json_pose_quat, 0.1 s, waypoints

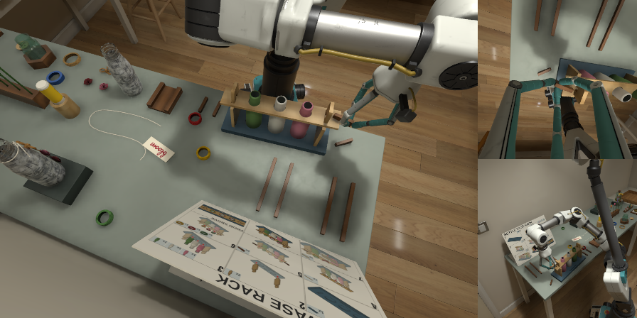R 533 52 136, -9 -12 -99, -64 -75 15, 9, tips 0 -11 199, 9 5 198, -9 5 198. Base. Camera 846 -239 656, -41 1 -91, 7 100 -2
{"arm": {"position": [0.533, 0.052, 0.136], "rotation": [0.071, 0.936, -0.343, -0.023], "gripper": 0.009, "thumb": [0.000, -0.011, 0.199], "index": [0.009, 0.005, 0.198], "middle": [-0.009, 0.005, 0.198]}, "base": [0.000, 0.000, 0.000]}

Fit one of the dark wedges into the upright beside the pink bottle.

{"arm": {"position": [0.531, 0.045, 0.134], "rotation": [0.068, 0.938, -0.338, -0.034], "gripper": 0.000, "thumb": [0.000, -0.009, 0.197], "index": [0.003, 0.002, 0.196], "middle": [-0.002, 0.003, 0.196]}}
